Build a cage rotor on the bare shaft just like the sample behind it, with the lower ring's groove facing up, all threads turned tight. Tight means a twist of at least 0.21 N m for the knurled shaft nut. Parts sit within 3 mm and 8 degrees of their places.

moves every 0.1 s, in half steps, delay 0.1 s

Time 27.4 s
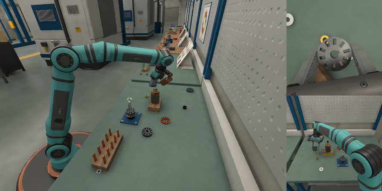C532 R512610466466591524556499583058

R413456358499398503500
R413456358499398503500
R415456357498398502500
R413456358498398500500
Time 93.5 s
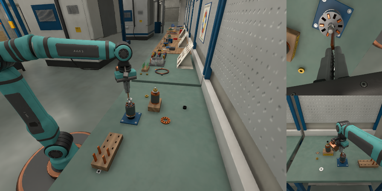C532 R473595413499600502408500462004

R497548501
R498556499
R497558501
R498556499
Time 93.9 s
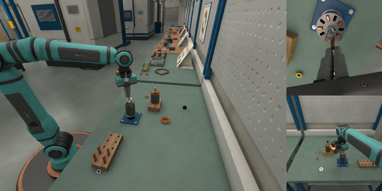C532 R473603413499600503408500461004

R498546499
R498536499
hold
R498510499
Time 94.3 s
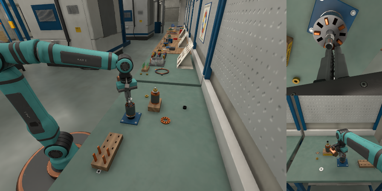C532 R473611413499600503408500461004

hold
hold
hold
R498500499500500500510
R498500499500500500508
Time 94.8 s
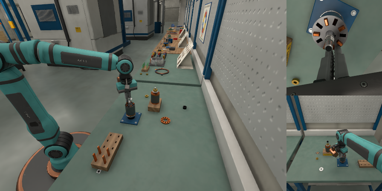C532 R473611413499600503408500461004

hold
hold
R498478499
R498446499
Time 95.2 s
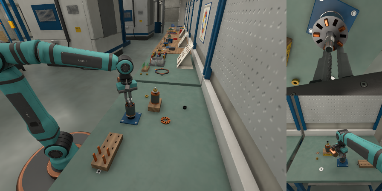C532 R473612413499600503408500461012

R495412487501504498500
R491388466501508498500
R483398432498516499500
R477432398498522499500
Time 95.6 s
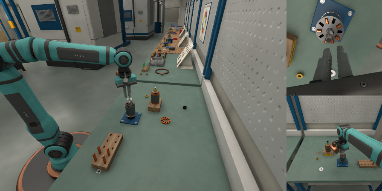C532 R473599410499600503407501463012

R472474372498528499500
R469510356498532499500
R468528352498534499500
R466536351498534501500
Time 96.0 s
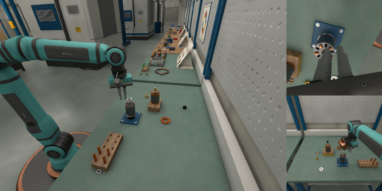C532 R469595391500600503403501477012

R466540352496534501500
R467542353496534501500
R467542353496534500500
R466542353496534500500
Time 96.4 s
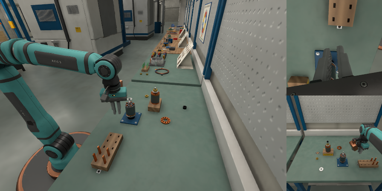C532 R464601369500600502400500495012

R466542353496534500500
R467542353496534500500
R469552366496530500500
R476566388496526500500
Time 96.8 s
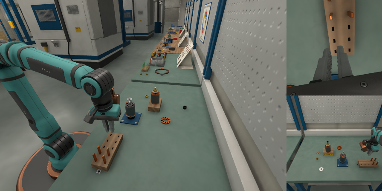C532 R460607346500600502401500513012

R482574422496518501500
R488570456
R493554479
hold
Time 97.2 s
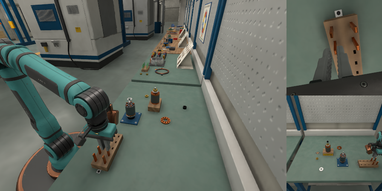C532 R457618334500600501403500523012

hold
hold
hold
hold
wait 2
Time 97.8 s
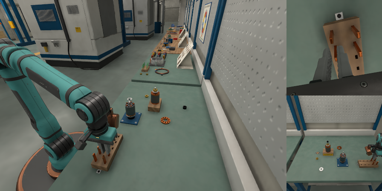C532 R457621333500600500403500523012

R499498502
hold
hold
R499498502500500500488
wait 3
R498478500
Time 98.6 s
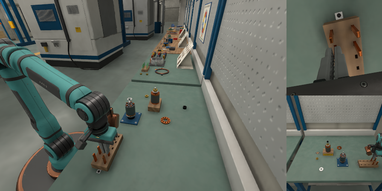C532 R457621333500600500403500523004

R498442500
R501408514500508500500
R503388540500520500500
R509394578500540500500
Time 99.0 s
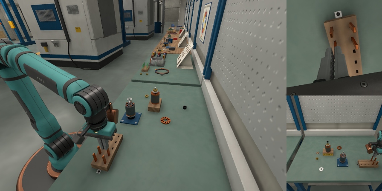C532 R457613334500600500403500525004

R515414616500558500500
R519432643500572500500
R521446658502580499500
R522450663502582499500
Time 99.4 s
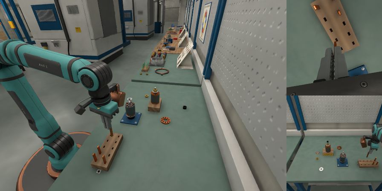C532 R460599351500600499415500552004

R520452666502584499500
R521452667502584499500
R524452669501584499500
R525460666503582500500
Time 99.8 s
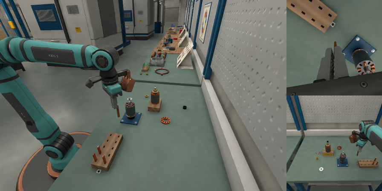C532 R463592376500600499446501584004

R525474663503580499500
R522500638503568499500
R514532596502548499500
R508544553
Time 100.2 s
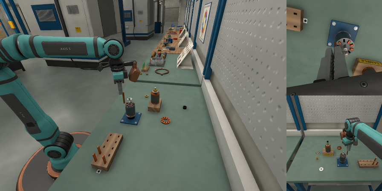C532 R467588400500600499484501599004

R501538522
hold
hold
hold
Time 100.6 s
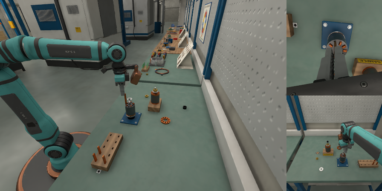C532 R468594405500600500491500600004

hold
R500504500500500498500
R500512498
R498526498500500496500
R498538498
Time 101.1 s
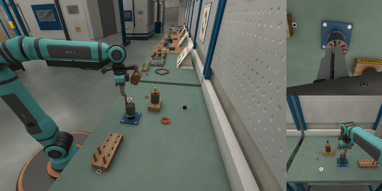C532 R468595405501600500491500600004

R496548500
R498556500
R498560500
R498558500
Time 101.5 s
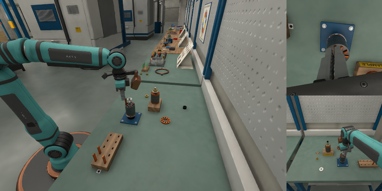C532 R468603405502600500491500600004

R498548500
R498536500
R498522500
hold
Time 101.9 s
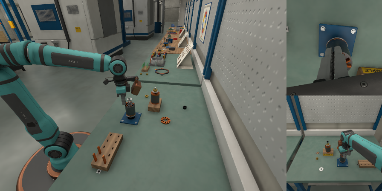C532 R468611405502600500491500600004

hold
hold
R498500500500500500510
R498500500500500500508
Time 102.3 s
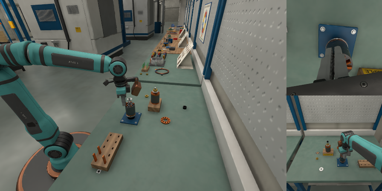C532 R468612405502600500491500600004

hold
hold
R481492490500496500500
R448486475500490500500
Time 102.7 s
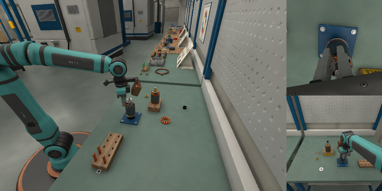C532 R468612405502600500491500600012

R425482441500472500500
R418488399500450500500
R432496364500430500500
R447506340498418502500
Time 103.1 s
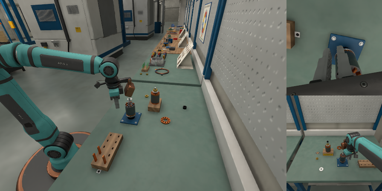C532 R458610395502600501476500597012

R458510330498412501500
R465512325497408501500
R468514326497408501500
R470514326496408502500
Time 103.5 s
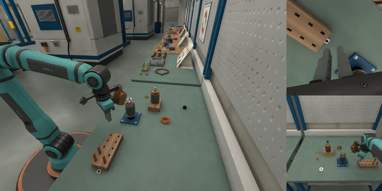C532 R452611369501600502434500576012

R469518332496410501500
R471524342496416501500
R477534374496432500500
R486544416496456502500
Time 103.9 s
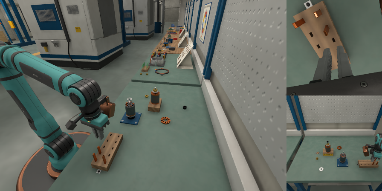C532 R447615344501600501407500537012

R492542458496476501500
R496528485
hold
hold
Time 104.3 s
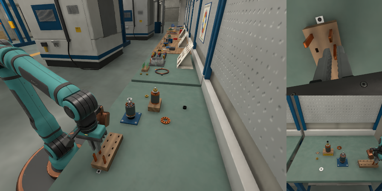C532 R446621336500600500403500523012

R500500500
hold
hold
hold
R498498500500500500488
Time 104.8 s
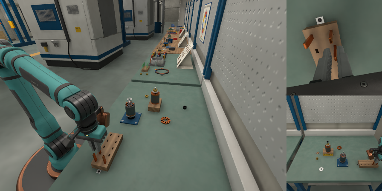C532 R446621336500600500403500523012

hold
hold
hold
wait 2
R498480500
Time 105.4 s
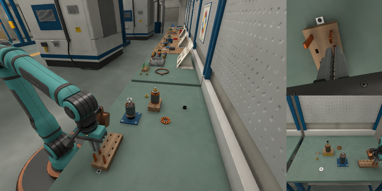C532 R446621336500600500403500523004

R498446500
R503414512
R511394530
R526400560
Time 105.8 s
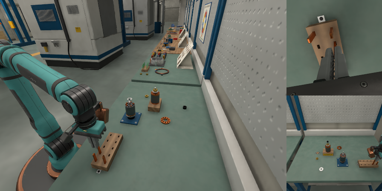C532 R446613336500600500403500523004

R541422593
R553444619
R560460634
R562466640
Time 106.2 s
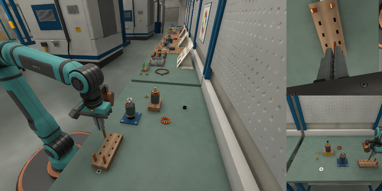C532 R453601350500600499403500523004

R562468641
R562468641
R562468641
R562468640
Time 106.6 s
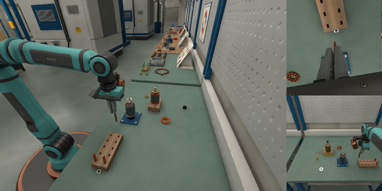C532 R462596372500600499403500523004

R561468638
R553478621
R540498593
R524512560
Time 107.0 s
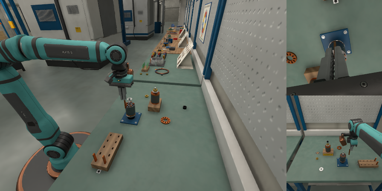C532 R472592392500600499403500523004

R511514530
hold
hold
hold
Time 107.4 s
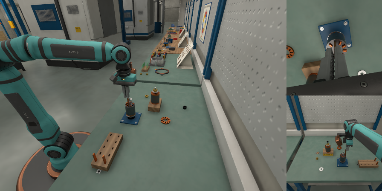C532 R474594397500600500403500523004

hold
R500504500
R500512500502500500500
R500524500
R498532499
R498542499
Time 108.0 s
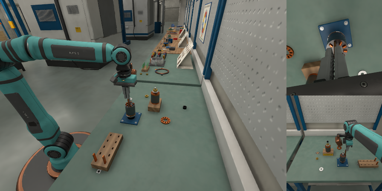C532 R475596397500600500403500523004

R498550499
R498552500
R498550500
R498542500
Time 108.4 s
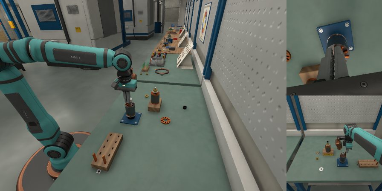C532 R475603397500600501403500523004

R498532500
R498520500
hold
hold
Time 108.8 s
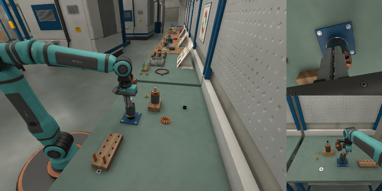C532 R475609397500600501403500523004

hold
hold
R498498500500500500510
R498498500500500500508
hold
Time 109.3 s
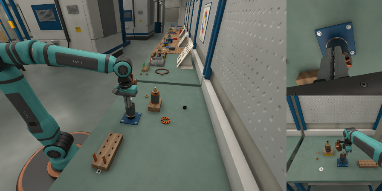C532 R475610397500600501403500523007

hold
R494494483
R487488452
R476486415
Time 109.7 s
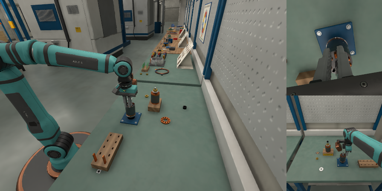C532 R475610397500600501403500523012

R467488385
R460494366
R458504358
R459510353
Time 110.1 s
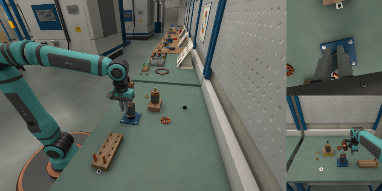C532 R471608382500600501403500523012

R459514353
R457516352
R457516352
R455516352
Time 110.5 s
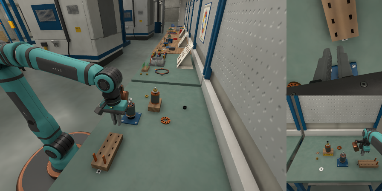C532 R465610360500600502403500523012

R457516352
R459520360
R464530373
R471538404
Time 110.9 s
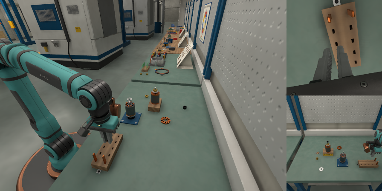C532 R458613337500600502403500523012

R482544441
R489538472
hold
R497512497
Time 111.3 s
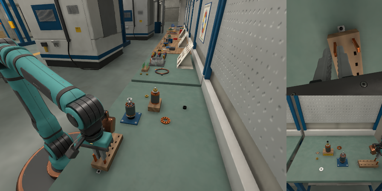C532 R455619325500600501403500523012

hold
hold
hold
R499498502498500500488
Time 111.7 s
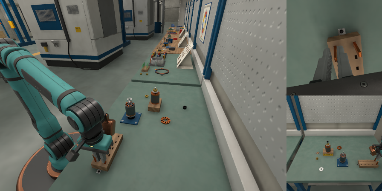C532 R455621324500600501403500523012

hold
hold
hold
R500492500
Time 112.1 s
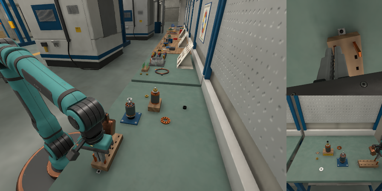C532 R455621324500600500403500523004

R500462500501500498500
R501426504501498498500
R507398523501490498500
R516390550500478500500
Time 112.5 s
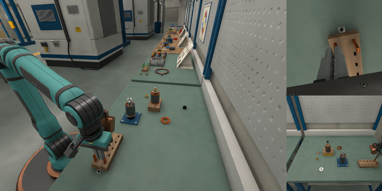C532 R455615325500600500403500523004

R532406587500460500500
R543428618500444500500
R552446638500434500500
R555456649500430500500
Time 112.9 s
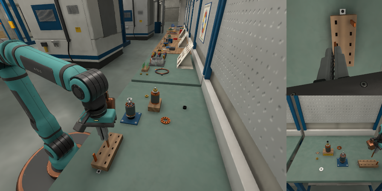C532 R460601337500600500400500502004

R557458652502428500500
R557458654502428500500
R556460654502428500500
R556458655502428501500
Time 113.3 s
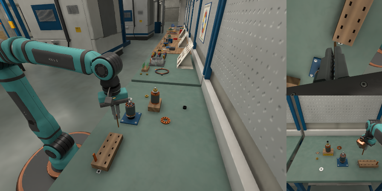C532 R469594360500600499407500464004

R554460655502428501500
R555462655503428499500
R553474651503430499500
R548492641501434498500
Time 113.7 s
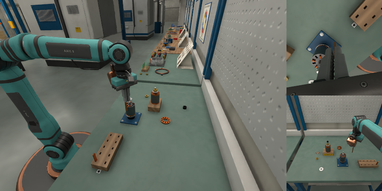C532 R478588384500600499427499432004

R535522605501450499500
R520544566
R507544531502486499500
hold
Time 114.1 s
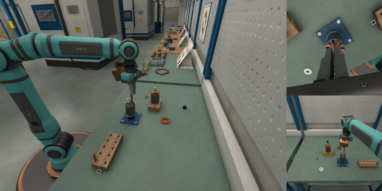C532 R483591400500600499447500415004

hold
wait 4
R499498498
R498498497
hold
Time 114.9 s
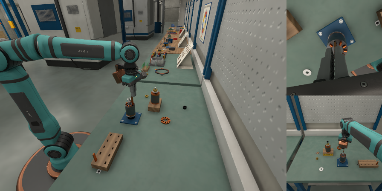C532 R484594401501600500448500415004

hold
hold
hold
R498504501501500502500
R498512501502500503500
